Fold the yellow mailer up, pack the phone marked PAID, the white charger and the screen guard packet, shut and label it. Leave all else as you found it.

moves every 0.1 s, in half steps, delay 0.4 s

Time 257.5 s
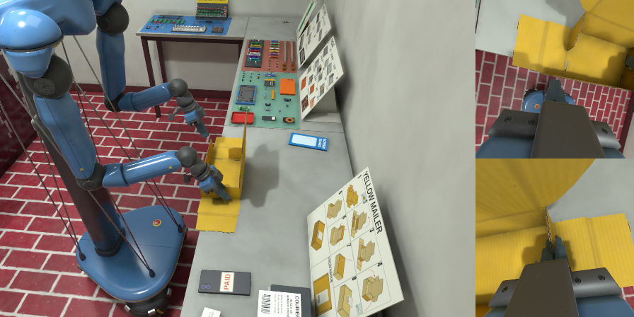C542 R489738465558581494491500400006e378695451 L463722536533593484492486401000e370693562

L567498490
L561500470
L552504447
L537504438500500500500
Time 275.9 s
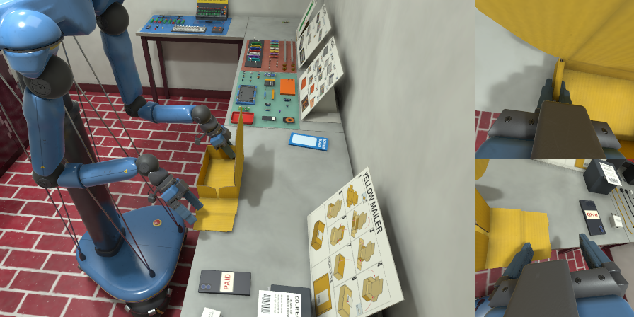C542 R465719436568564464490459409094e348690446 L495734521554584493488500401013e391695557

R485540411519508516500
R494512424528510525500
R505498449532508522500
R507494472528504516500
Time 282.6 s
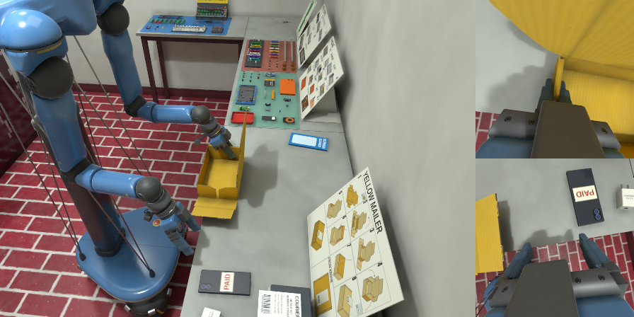C542 R463729410551584480489483402094e363694458 L495735522554584493488500401013e390695557

R530500503503500499500
R559502506504500497500
R572502508504500495500
R569504509504502495500
R550508524508502497500
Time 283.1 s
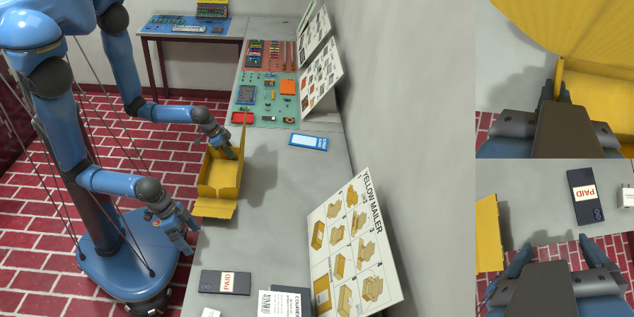C542 R464729410551584481489484402094e365694456 L495735522554584493488500401013e390695557

R532504544513500500500
R517476561516498499500
R513444575517498497500
R510438594512500499500
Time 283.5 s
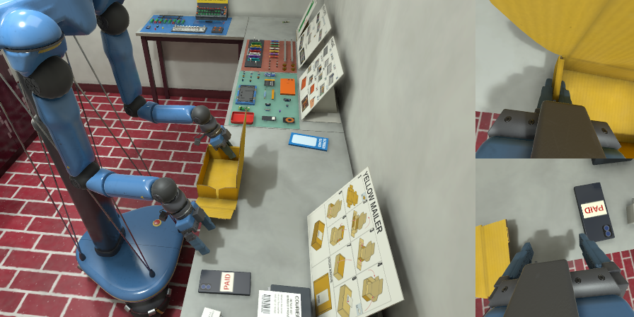C542 R479730413553583483488488402094e375695451 L495735522554584493488500401013e390695557

R514442600504500500500
R515456607
R515466607
R512482595
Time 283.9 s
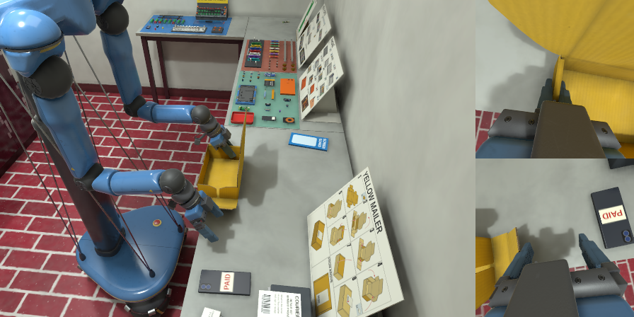C542 R483722426554584493488499401093e377695451 L495735522554584494488501401013e390695557

R510494580
R508510566
R507522554
R505534540
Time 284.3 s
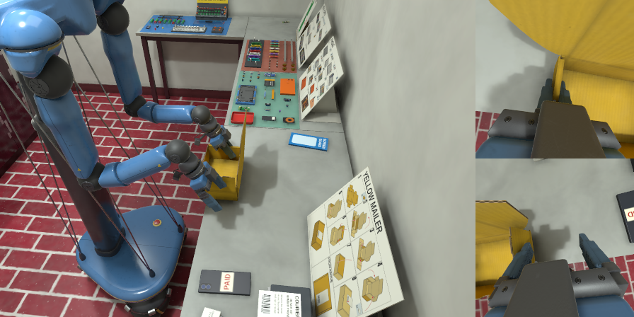C542 R485713449554584494488500401094e380695451 L495735522554584493488500401013e390695557

R504542529
R502546519
R500548509500500500500
R499550502
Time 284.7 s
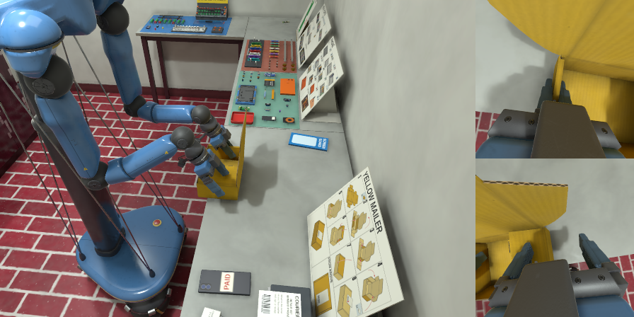C542 R487717463554584493488500401093e381695452 L495735522554584494488500401013e390695557

R500548500
R504542497
R506532496498500499500
R507518495491500496500
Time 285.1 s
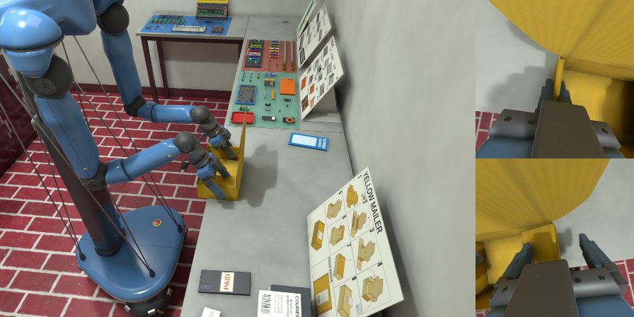C542 R487727466554584494488500401094e380695452 L495735522554584493488500401013e390695557

R507506495484500492460
R504500495487500494460
R504500497495500497460
hold
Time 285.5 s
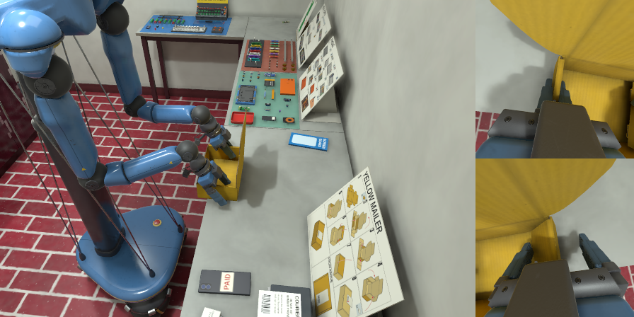C542 R488735466555583493488499401094e379695451 L495735522554584493488500401013e390695557

R501498498500500500500
R501496498500500500460
R500498500500500500460
R500498500500500500460
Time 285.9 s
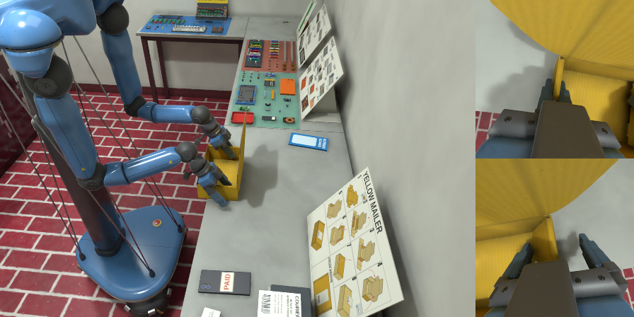C542 R489735465558581488488493401087e378695451 L495735522554584493488500401013e390695557

R498500495498500499462
hold
hold
R502508496
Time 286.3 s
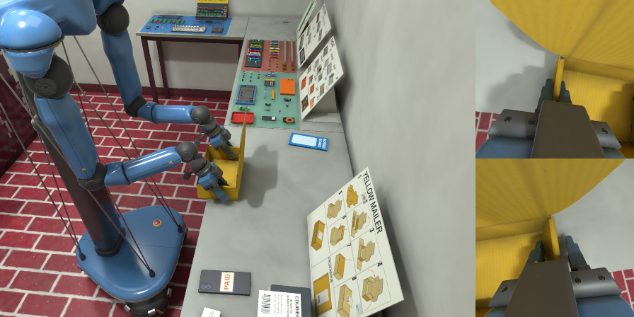C542 R489735466558581489489494401032e379695451 L495735521554584493488499401013e391695557

R502514496492502498500
R502522496
R500530496
R500538496
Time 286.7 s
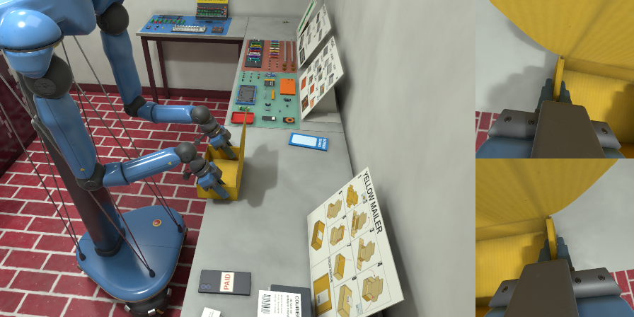C542 R489734465558581490489496401013e378695451 L495735522554584493488500401013e390695557

R500544496
R500548496
R500550496
R498550495
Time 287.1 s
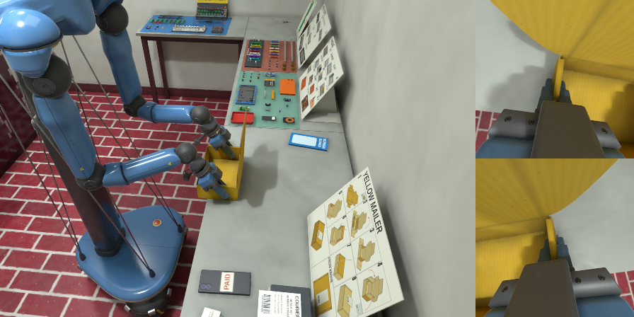C542 R489735465559580491490496401013e378695451 L494735522554584494488500401013e391695557

R498546495494504504500
R497540496496504503500
R499532497498504504510
R499532497498502504508
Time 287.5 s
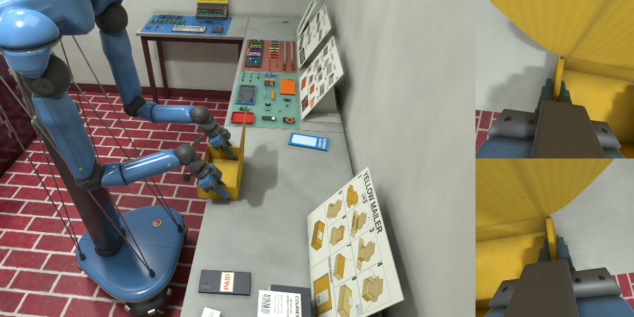C542 R489736465561579491490496401014e377695451 L494735522554584494488500401013e391695557

hold
hold
R501522498
R501514498500502500500
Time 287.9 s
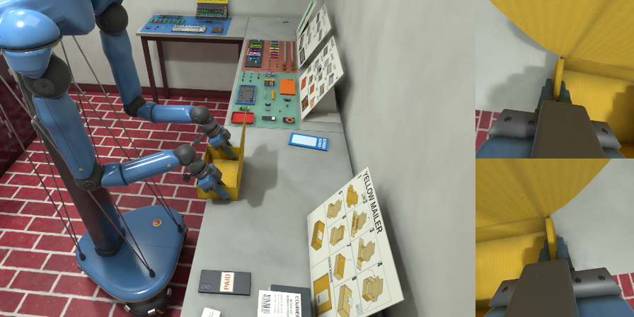C542 R489736466560579492489498401013e377695451 L494735522554584494488500401013e391695557

R500504500503502504500
R499496502503502504500
R499488502504502502500
R499488502504500502500
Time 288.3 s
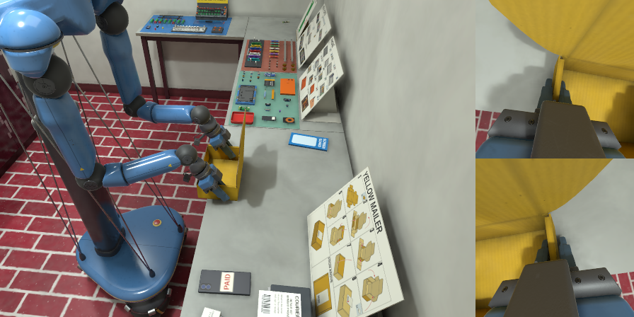C542 R489737466558581492489497401021e378695451 L494735522554584494488500401013e390695557

R497492501
hold
R500500500
hold
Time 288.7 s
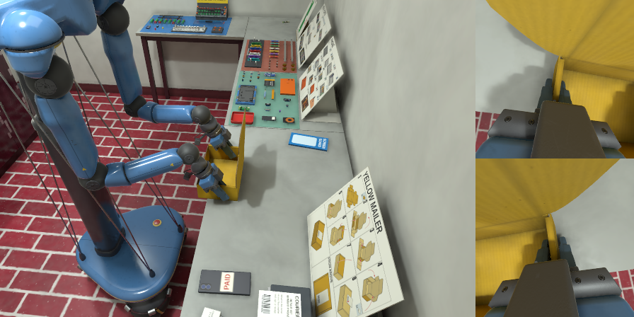C542 R489736466554584494488500401021e379695452 L495735522554584493488500401013e390695557

hold
R500506500
R500512500500500500479
R498510499
hold
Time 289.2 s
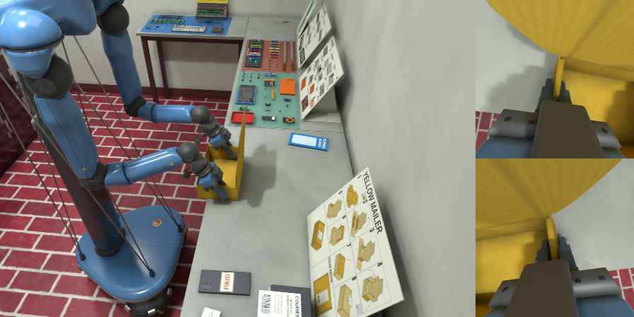C542 R488735466554584494488500401021e379695452 L495735522554584493488500401013e390695557

hold
hold
hold
hold
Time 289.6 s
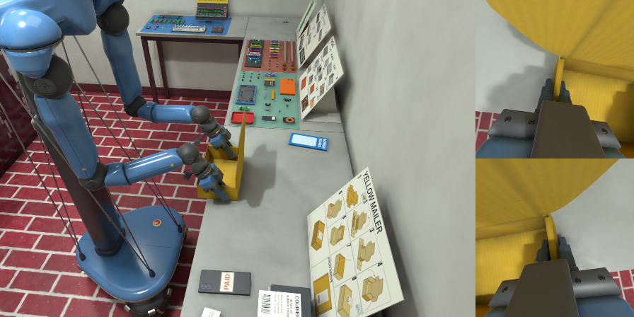C542 R488737466554584494488500401021e379695451 L495735522554584493488500401013e390695557

hold
R502496501 L500496500
R502484501e500486500 L500484500e500486500
R500468500e500468500 L500468500e500468500
R499454502e500458500 L498454499e500458500
R497446501e500458500 L498446499e500458500
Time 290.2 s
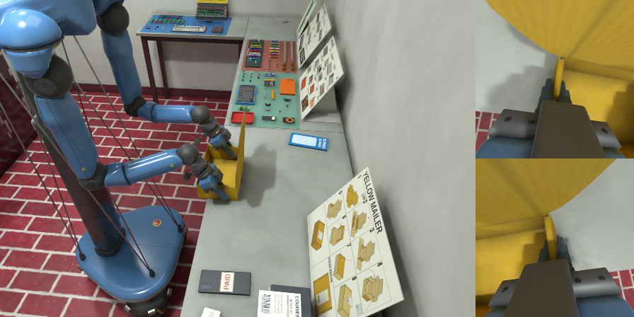C542 R488737466554584494488500401013e379695452 L495735522554584493488500401013e390695557

R499452502e500458500 L498452499e500458500
R500458500e500458500 L500458500e500458500
R500460500e500458500 L501462498e500458500
R500460500e500458500 L501460498e500458500
